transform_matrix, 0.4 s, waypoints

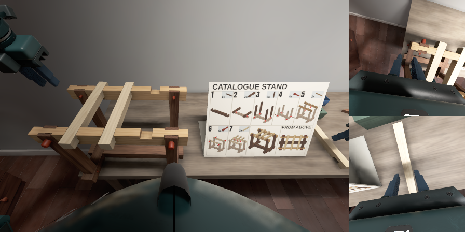R 422 -662 880, 24 1 -97, 0 -100 -1, 40. L 445 349 1127, 26 0 -97, 0 -100 0, 26. Base. Head 0 48. Camera 108 0 1357, 67 0 -74, 0 -100 0
right matrix: 0.970 0.004 0.243 0.422 0.002 -1.000 0.007 -0.662 0.243 -0.006 -0.970 0.880; gripper: 0.040
left matrix: 0.965 -0.002 0.262 0.445 -0.001 -1.000 -0.005 0.349 0.262 0.004 -0.965 1.127; gripper: 0.026
base: 0.000 0.000 0.000
head: -0.001 0.837

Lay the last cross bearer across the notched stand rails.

right matrix: 0.967 0.000 0.256 0.422 0.000 -1.000 -0.001 -0.664 0.256 0.001 -0.967 0.819
left matrix: 0.965 -0.002 0.261 0.445 -0.001 -1.000 -0.005 0.350 0.261 0.004 -0.965 1.127; gripper: 0.027
head: -0.003 0.835
